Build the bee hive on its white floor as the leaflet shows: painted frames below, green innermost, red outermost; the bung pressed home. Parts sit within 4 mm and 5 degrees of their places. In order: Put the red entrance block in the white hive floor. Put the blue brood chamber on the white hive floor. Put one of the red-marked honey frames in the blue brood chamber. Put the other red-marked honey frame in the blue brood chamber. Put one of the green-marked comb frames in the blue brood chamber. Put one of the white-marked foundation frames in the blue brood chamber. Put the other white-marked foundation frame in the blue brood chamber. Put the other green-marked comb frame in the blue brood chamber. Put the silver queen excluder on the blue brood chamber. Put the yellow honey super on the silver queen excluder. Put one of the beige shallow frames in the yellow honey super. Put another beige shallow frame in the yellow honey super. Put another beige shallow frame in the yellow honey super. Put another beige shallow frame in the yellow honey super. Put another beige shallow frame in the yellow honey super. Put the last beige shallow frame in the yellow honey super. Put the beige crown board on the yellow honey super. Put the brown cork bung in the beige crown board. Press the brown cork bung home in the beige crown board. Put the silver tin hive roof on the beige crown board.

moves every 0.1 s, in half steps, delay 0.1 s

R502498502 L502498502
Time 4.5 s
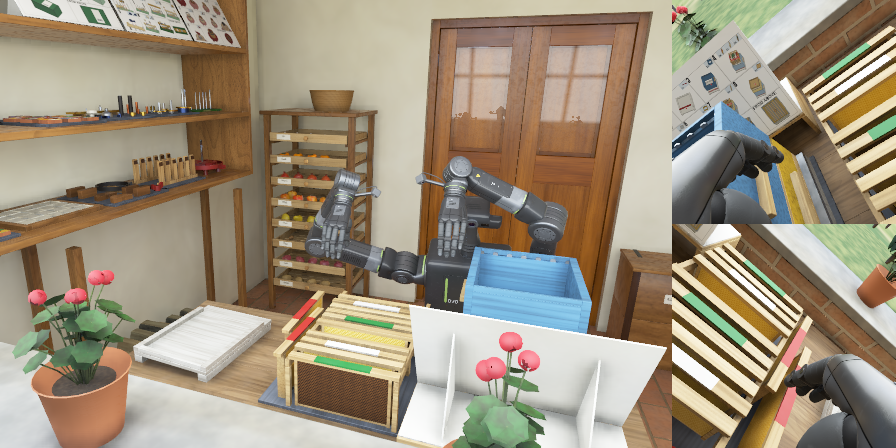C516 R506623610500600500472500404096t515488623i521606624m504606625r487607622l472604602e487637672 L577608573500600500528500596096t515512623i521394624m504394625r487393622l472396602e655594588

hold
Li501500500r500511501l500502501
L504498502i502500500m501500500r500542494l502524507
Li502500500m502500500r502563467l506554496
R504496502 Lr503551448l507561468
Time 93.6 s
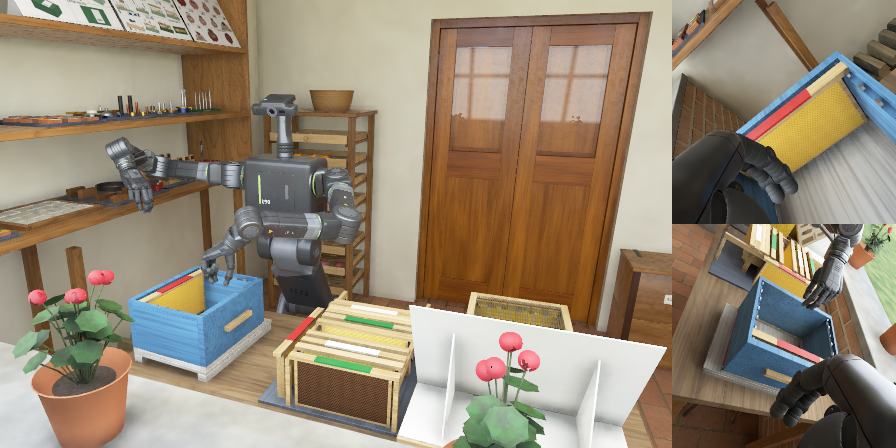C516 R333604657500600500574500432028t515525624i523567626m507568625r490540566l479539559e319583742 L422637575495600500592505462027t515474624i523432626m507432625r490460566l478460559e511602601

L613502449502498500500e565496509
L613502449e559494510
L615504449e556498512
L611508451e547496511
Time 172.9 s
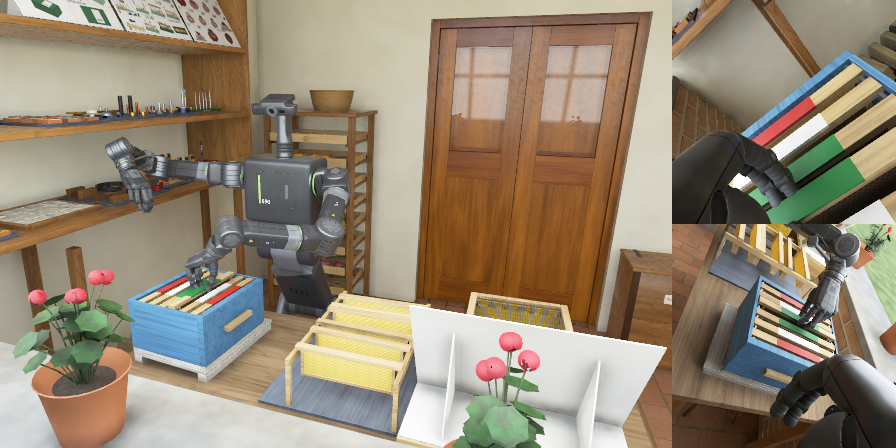C516 R333604657500600500574500432028t515525624i523567626m507568625r490540566l479539559e319583743 L403645583495600501592505461016t514469624i523438625m505438625r490457556l478458551e494612604

hold
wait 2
L504498502t501487496i499506498m500507497
L504500500t501500500i500501500m500501500
L504498500t500501500i500499500m500499500
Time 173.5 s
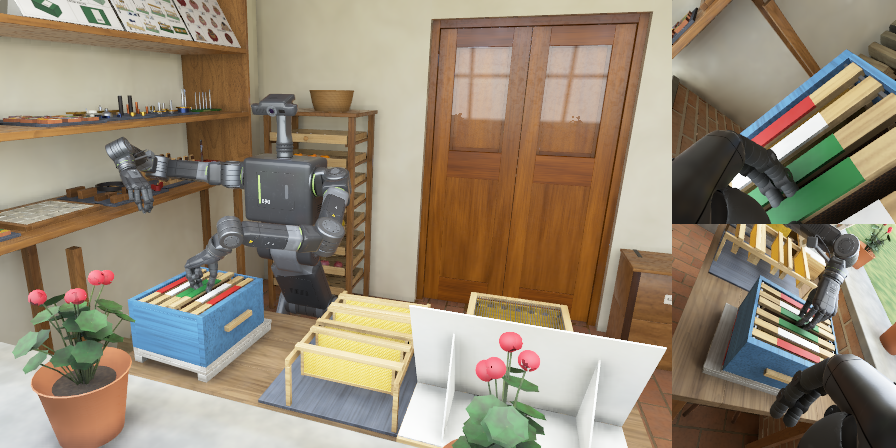C516 R333604657500600500574500432028t515525624i523567626m507568625r490540566l479539559e319583743 L403646583495600501592505461017t514470624i523438625m506437625r490457556l478458551e494612604

L502494500t500501500i500498500m500498500
L502490502t500501500i500498500m500498500
L502490502t500502500i500497500m500497500
L502486502t500503500i500497500m500497500r500502504l501502502
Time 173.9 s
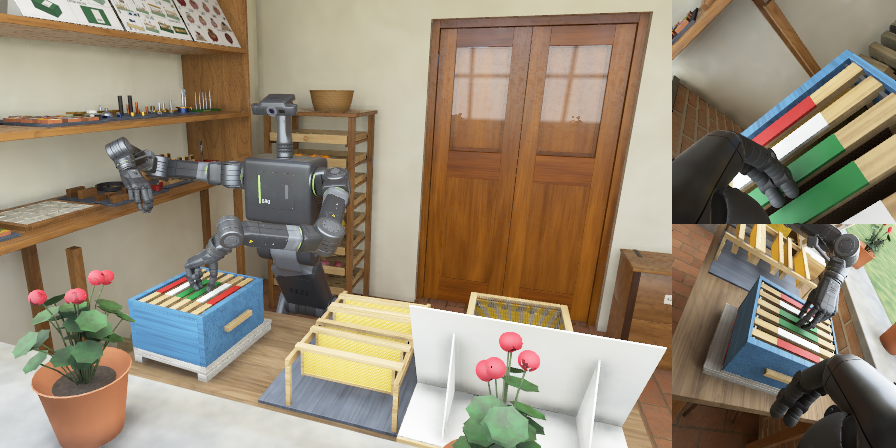C516 R333604657500600500574500432028t515525624i523567626m507568625r490540566l479539559e319583743 L403645583495600501592505461021t515472624i523435625m506435625r490457556l478458551e494612604

L502478502l501502505
L502464502m501499500r500502507l500501504
L504456502r500500504l500501503
L504466502i500499500r500500502l500500502
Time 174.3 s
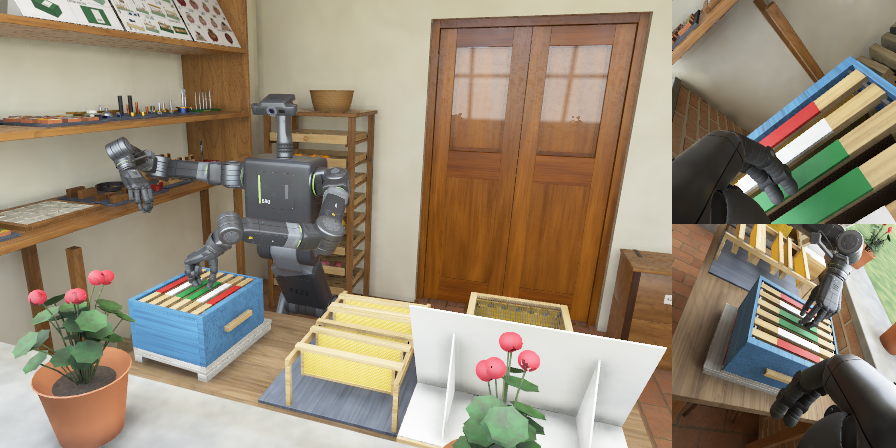C516 R333604657500600500574500432028t515525624i523567626m507568625r490540566l479539559e319583743 L403640583495600501592506461026t515474624i523433625m506433625r490459561l478460555e493609603

Lr500500502
L502496500l500500502
Lm500499500r500500502
Lr500500502l500500502
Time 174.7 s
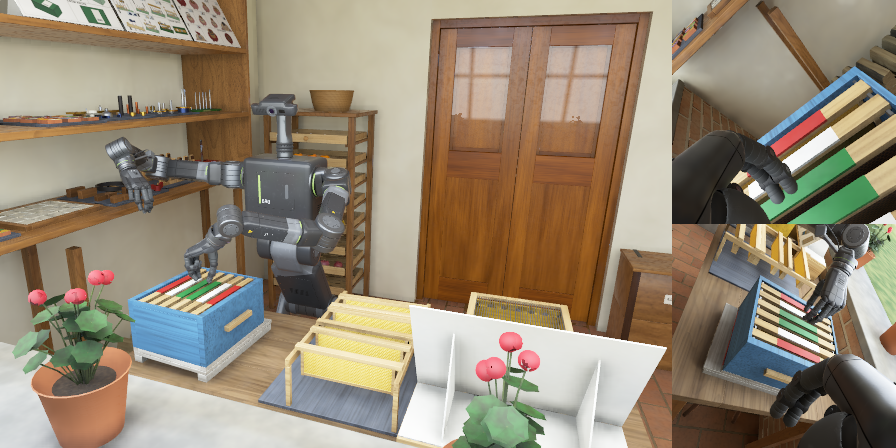C516 R333604657500600500574500432028t515525624i523567626m507568625r490540566l479539559e319583743 L403637583495600501592505461027t515474624i523432625m507433625r490459564l478461558e493608603

B500501500
Lr500501501l501500501 B500505500
B499510500
B498516501
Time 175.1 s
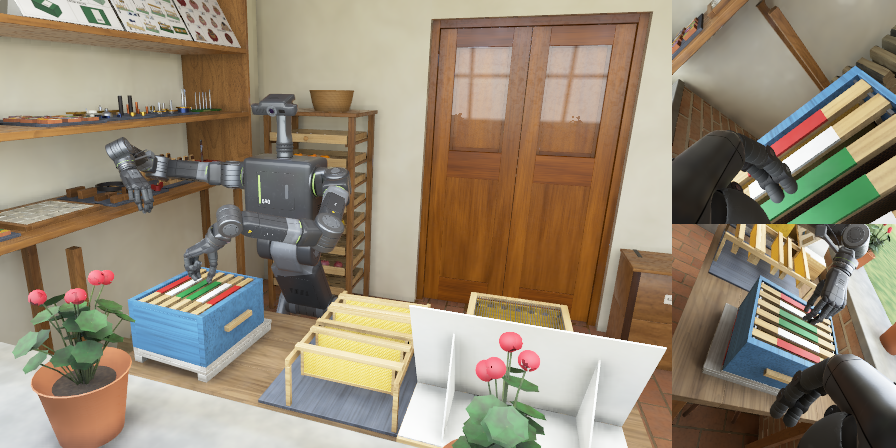C516 R334604657500600500574500432028t515525624i523567626m507568625r490540566l479539559e321583742 L403637583495600501592505461027t515474624i523432625m507432625r490459566l479461559e495608603

B498522501
B498528501
B497533501
B496538501
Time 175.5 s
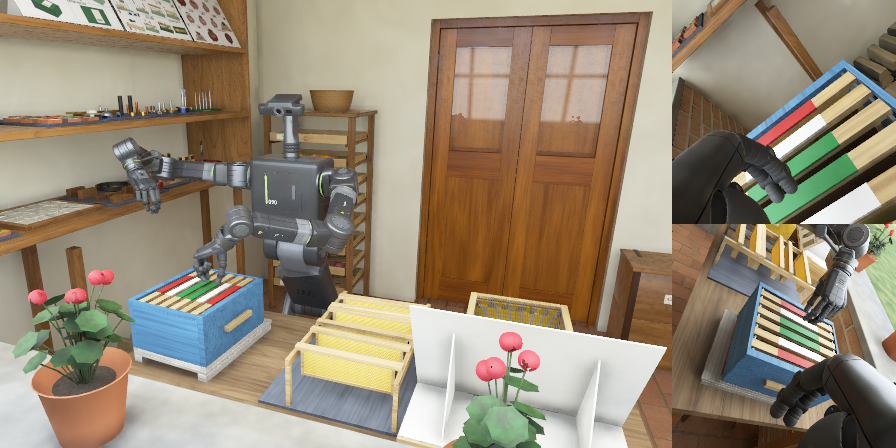C516 R344604654500600500574500433028t515525624i523567626m507568625r490540566l479539559e331583738 L413637579495600501592505461027t515474624i523432625m507432625r490460566l479461559e506608599

B496542501
B496546501
B496551502
B495556502
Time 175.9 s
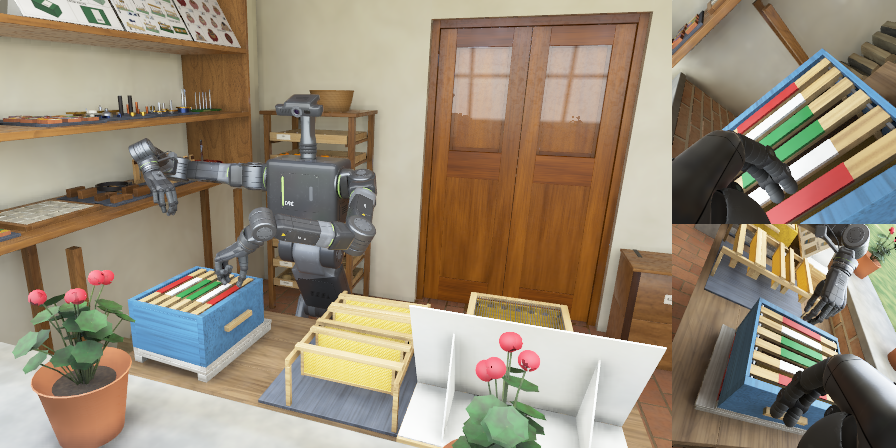C516 R361604648500600500574500433028t515525624i523567626m507568625r490540566l479539559e350583732 L431637574495600501592505461027t515474624i523432625m507432625r490460566l479461559e525608594

B495560502
B494563501
B494565502
B494569502
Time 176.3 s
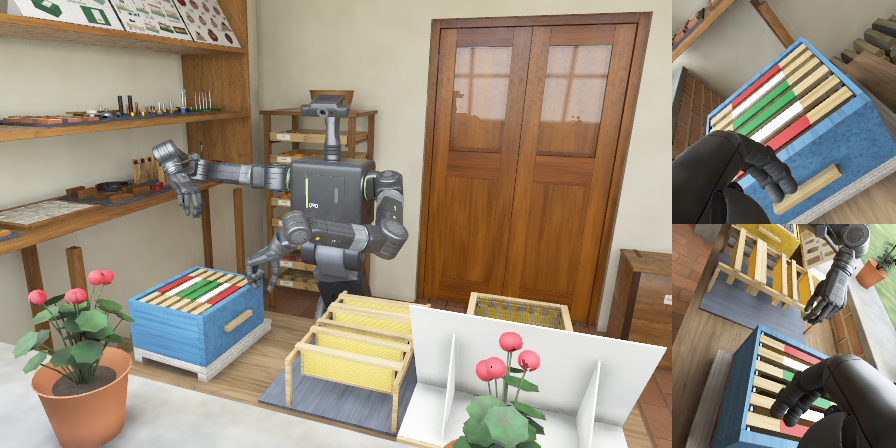C516 R386604640500600500575500433028t515525624i523567626m507568625r490540566l479539559e375583724 L456637566495600501592505462027t515474624i523432625m507432625r490460566l479461559e550608586

B494570502
B494574502
B493575502
B493575502
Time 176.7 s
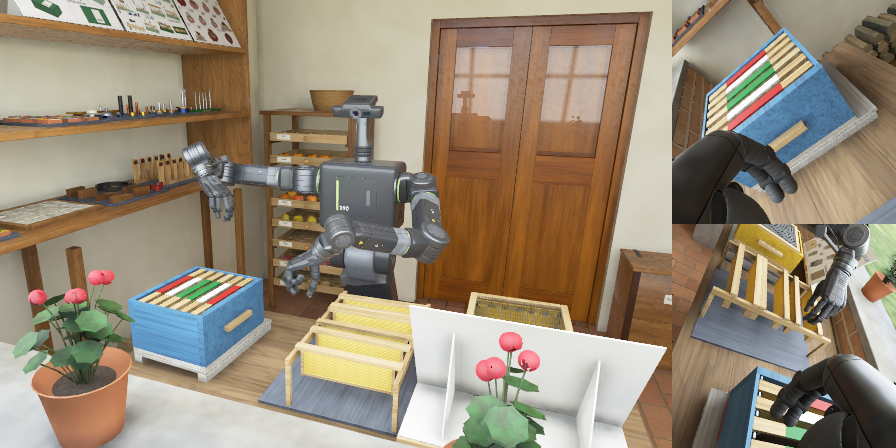C516 R415604630500600500575500434028t515525624i523567626m507568625r490540566l479539559e404583714 L486637557495600501593505463027t515474624i523432625m507432625r490460566l479461559e580608578

B493576502
B493577502
B493577502
B494576502
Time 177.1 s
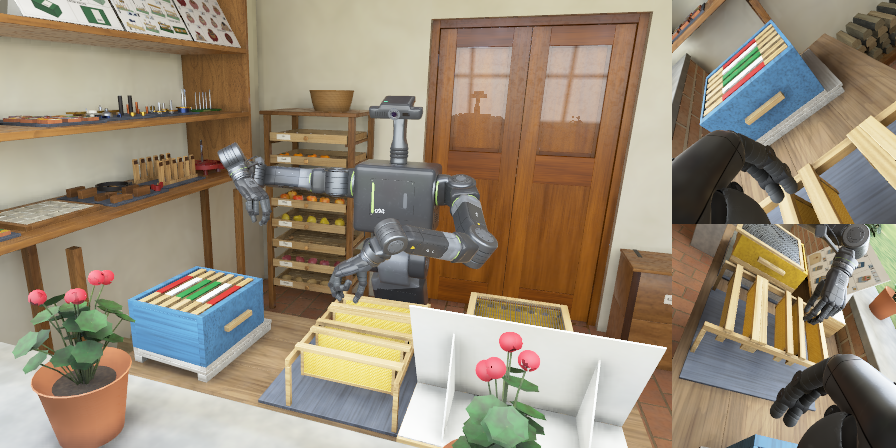C516 R446604621500600500575500434028t515525624i523567626m507568625r490540566l479539559e434583704 L517637548495600501593505463027t515474624i523432625m507432625r490460566l479461559e611608569

B494575503
B493573503
B493572502
B494570502
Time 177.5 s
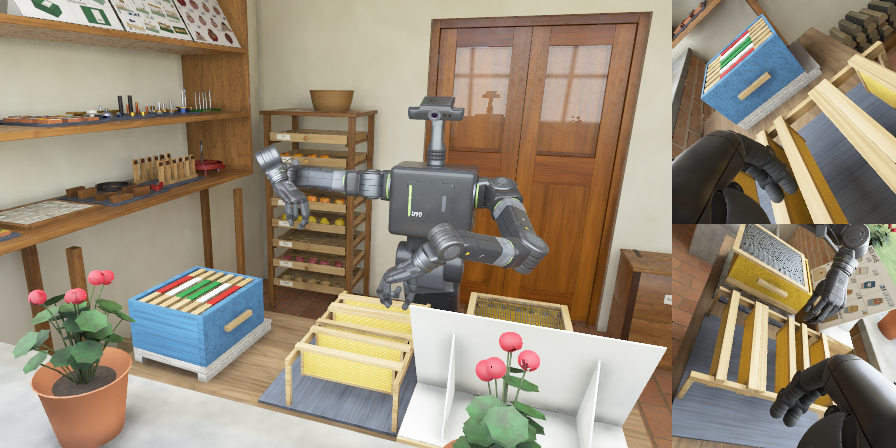C516 R477604611500600500576500435028t515525624i523567626m507568625r490540566l479539559e464583695 L549638538495600501593505464027t515474624i523432625m507432625r490460566l479461559e642608561

B494568502
B494565502
B494561501
B495557501
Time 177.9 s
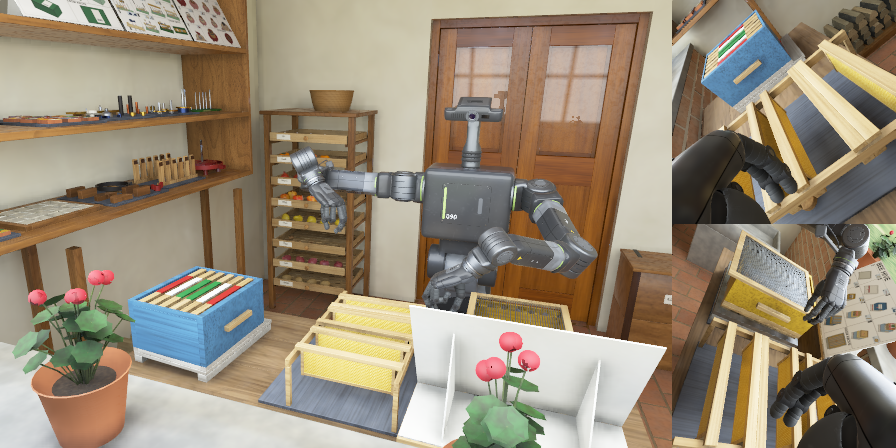C516 R505604603500600500576500435028t515525624i523567626m507568625r490540566l479539559e490583687 L576637531495600501593505464027t515474624i523432625m507432625r490460566l479461559e669608554

B495554502
B496550502
B496545501
B497540501
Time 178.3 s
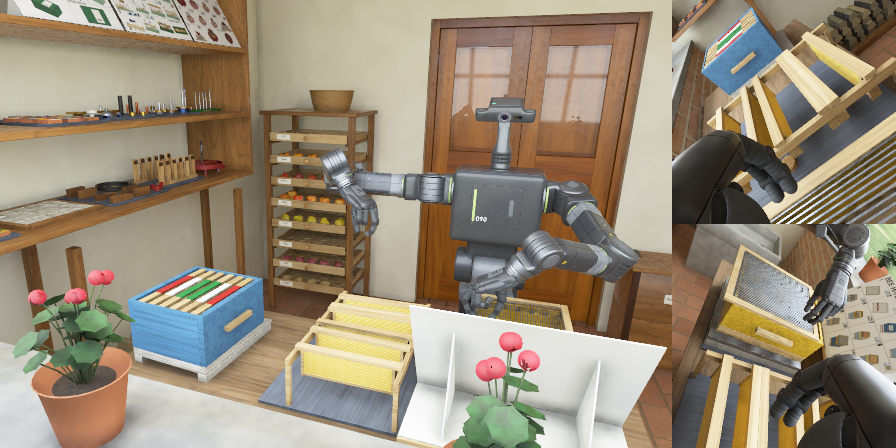C516 R526604596500600500576500436028t515525624i523567626m507568625r490540566l479539559e511583680 L599637525494600501593506465027t515474624i523432625m507432625r490460566l479461559e690608548

B497536501
B497530501
B498524501
B498519501
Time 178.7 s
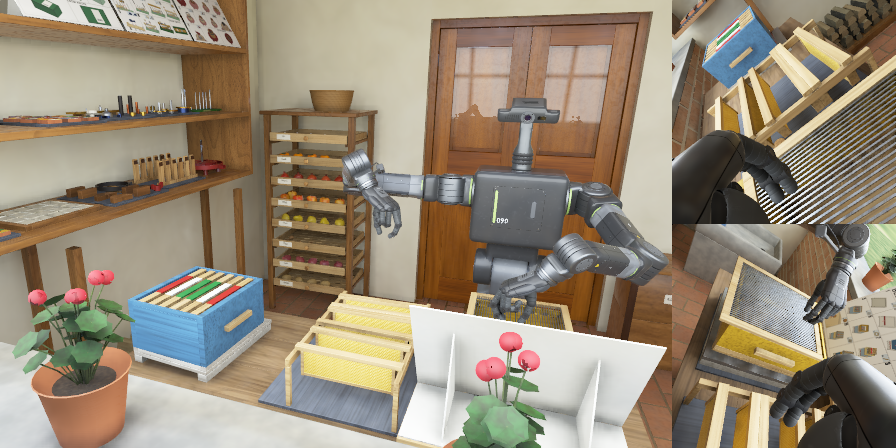C516 R540604592500600500577500436028t515525624i523567626m507568625r490540566l479539559e523583677 L613637521494600501593506465027t515474624i523432625m507432625r490460566l479461559e703608545

B499514500
B499509500
hold
hold
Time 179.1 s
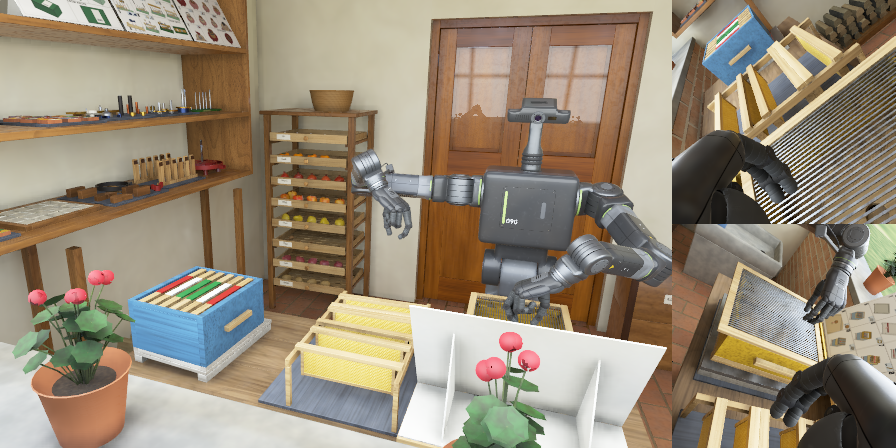C516 R545604591500600500577500436028t515525624i523567626m507568625r490540566l479539559e527583675 L618637519495600501594506465027t515474624i523432625m507432625r490460566l479461559e707608544

hold
hold
hold
Re500510496 Le500500500
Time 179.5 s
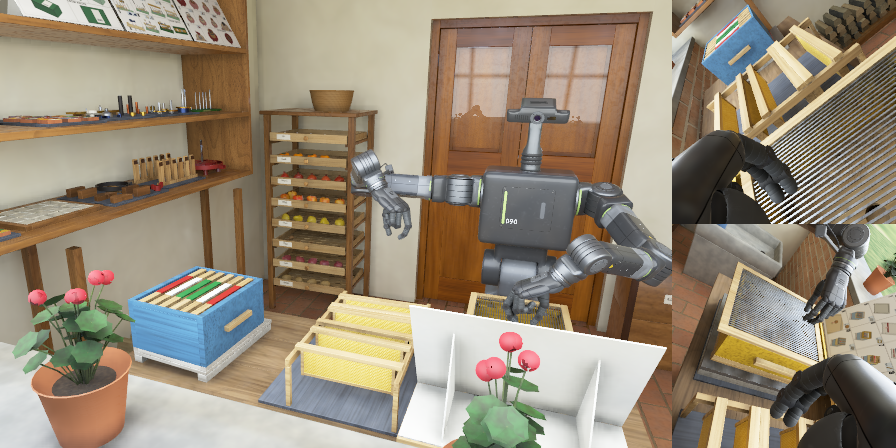C516 R545604591500600500577500436028t515525624i523567626m507568625r490540566l479539559e527583675 L617637520495600501594505465027t515474624i523432625m507432625r490460566l479461559e707608544

hold
Re499518492 Le498500500
hold
Re499520492 Le498500500
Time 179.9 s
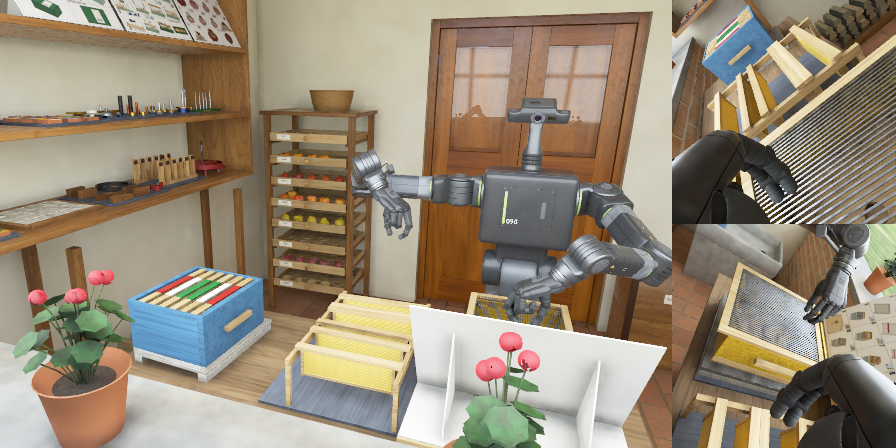C516 R545604591500600500577500436028t515525624i523567626m507568625r490540566l479539559e527585674 L618637519495600501594505465027t515474624i523432625m507432625r490460566l479461559e707608544

hold
Re499522488 Le498500500
Re501526488
Re499528488
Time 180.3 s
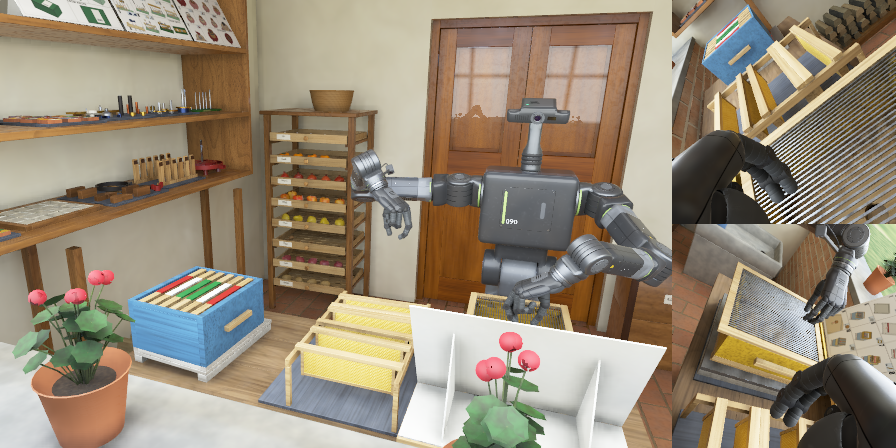C516 R545604591500600500577500436028t515525624i523567626m507568625r490540566l479539559e527589672 L617637519495600501594505465027t515474624i523432625m507432625r490460566l479461559e707608544

Re500530484
Re500532482
Re501538476
Re502532480
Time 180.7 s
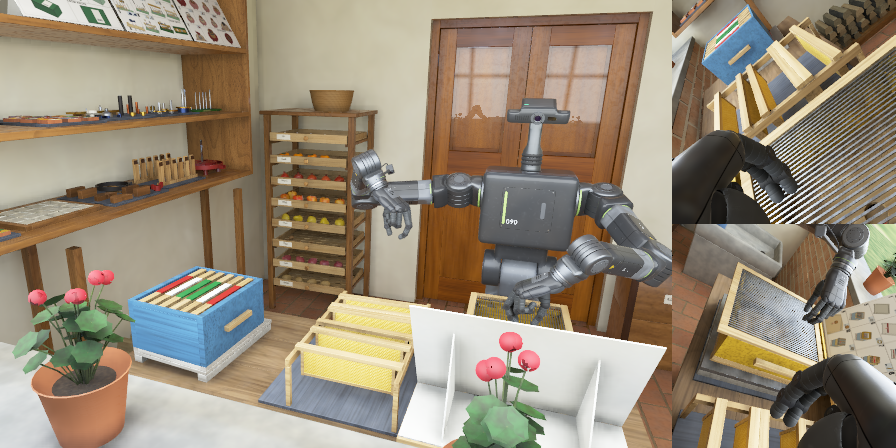C516 R545604591500600500577500436028t515525624i523567626m507568625r490540566l479539559e527595669 L617637519495600501594505465027t515474624i523432625m507432625r490460566l479461559e707608544

hold
hold
hold
R514502498498500498500t500497500i500504500m499504500 L508492501500500502500t500505500i500496500m500496500
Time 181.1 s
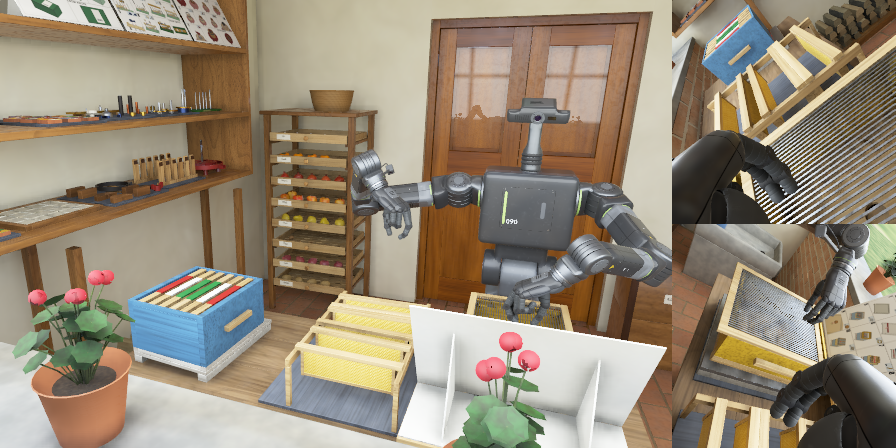C516 R545604591500600500577500436028t515525624i523567626m507568625r490540566l479539559e527597668 L617637519495600501594505465027t515474624i523432625m507432625r490460566l479461559e707608544

R525508493495498494500t500493500i500508500m499507500 L514488496501498506500t500508500i500493500m500493500
R543518487493496489500 L523482489503496512500
R558528481488494483500 L532484484506494517500
R576540477483492478500 L544488477509494525500
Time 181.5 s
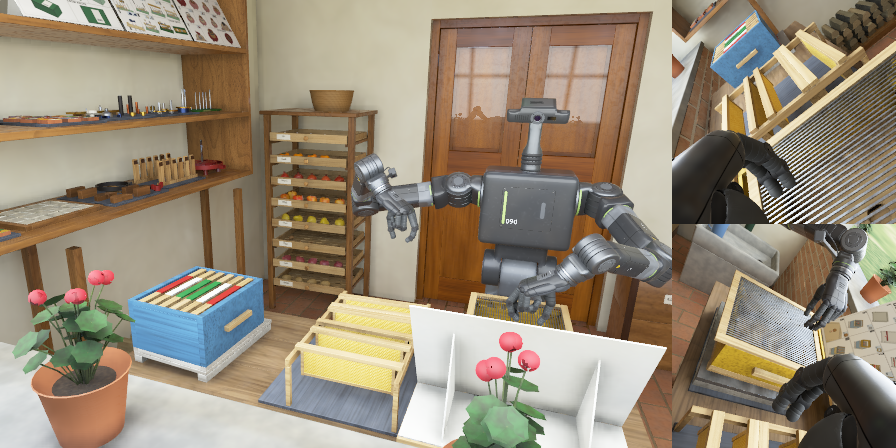C516 R552607588507600495578492438041t515519624i523575626m506575625r490540566l479539559e527599669 L620635518488599503594512467041t514482624i523425625m507425625r490460566l479461559e711610544

R586546474481492474500 L553492470509492531500
R592550474481492472500 L559496467510490535500
R593550472481492472500 L561498467510488537500
R591550472481492472500 L559500467510490537500
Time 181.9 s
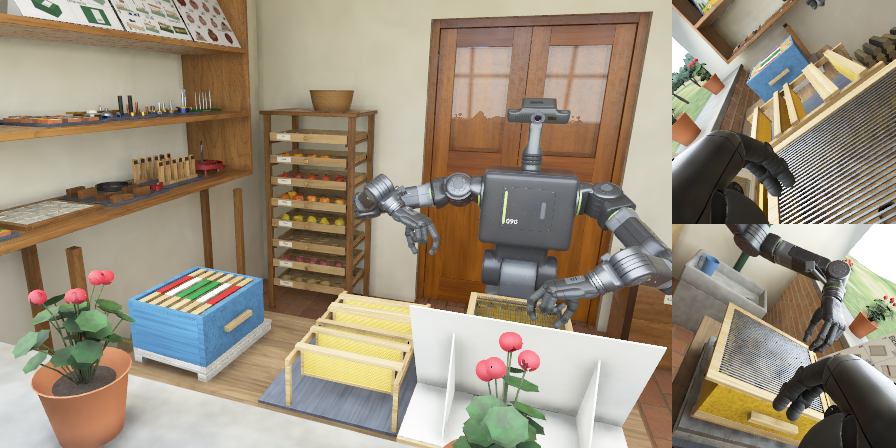C516 R569617583524596484578471444042t515518624i523575626m506575625r490540566l479539559e529605672 L630634512466594507590534474042t514482624i523425625m507425625r490460566l479461559e723617548

R591550472479492472500 L557500468510490537500
R591552472479492472500 L555504470510490535500
R589552472481492472500 L553512472509490531500e535532524
R584554475481492474500 L542524477509492525500
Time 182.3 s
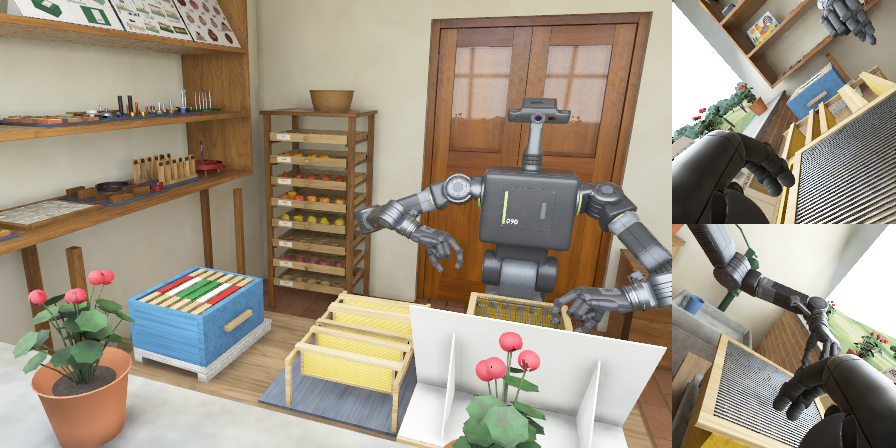C516 R587627577543587474573450454042t515518624i523575626m506575625r490540566l479539559e534620670 L639634506445583510581556483042t514482624i523425625m507425625r490460566l479461559e731625553

R572556478483494478500 L530536485506494517500
R555560484488496485500 L515544494503498510500
R535562490493498491500 L506546499
R518556498495498494500 L500538502
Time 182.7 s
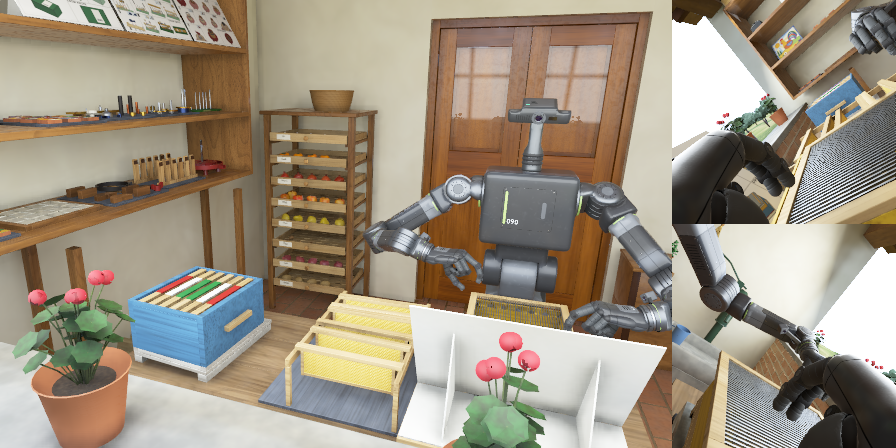C516 R599638573553579469568438461042t515518624i523575626m506575625r490540566l479539559e542634668 L643642504438577511576563487042t514482624i523425625m507425625r490460566l479461559e732630556

R506548501e517518508 L500528502
R502532502 L500512502
R500520502
hold
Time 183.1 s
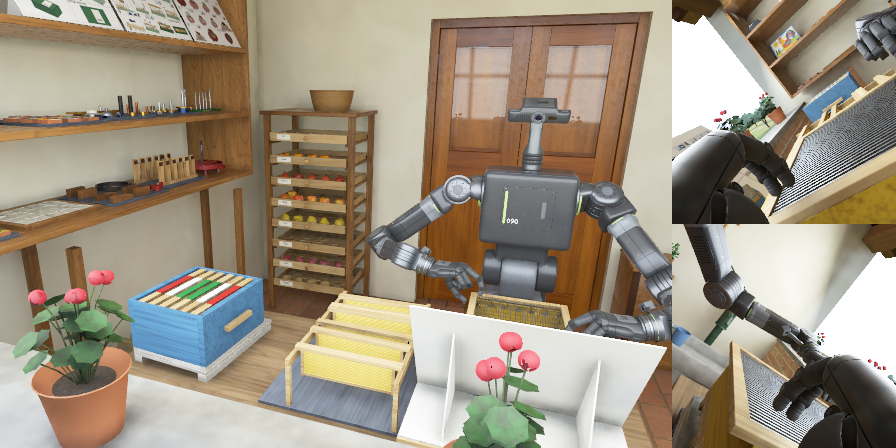C516 R600646573555578469567437462042t515518624i523575626m506575625r490540566l479539559e544637669 L643646504438578511576563487042t514482624i523425625m507425625r490460566l479461559e731631557

hold
hold
R502502502 L502502502
R502506502 L502508502
R500514502 L502514500
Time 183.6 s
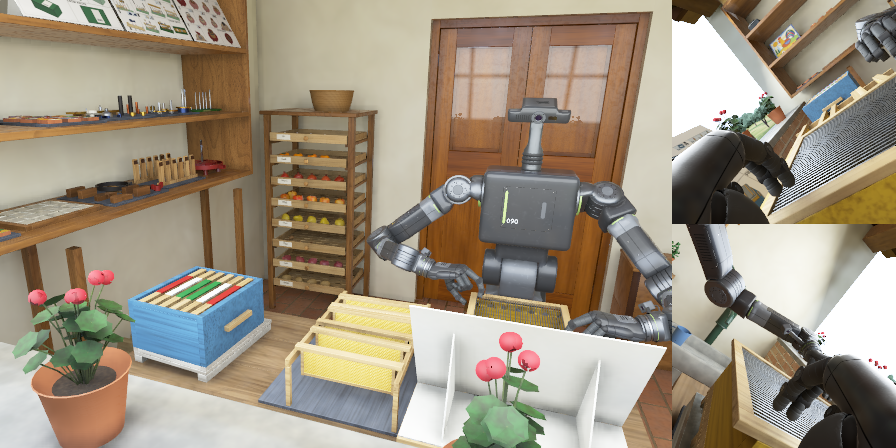C516 R600647573555578469568437462042t515518624i523575626m506575625r490540566l479539559e545637669 L643647504438578511577563487042t514482624i523425625m507425625r490460566l479461559e731631557

R498516502 L504516500500498500500
R494514501500498500500 L508514501
R490508501500496500500 L512510503500496500500
R485504496502492502500 L517504506500492500500
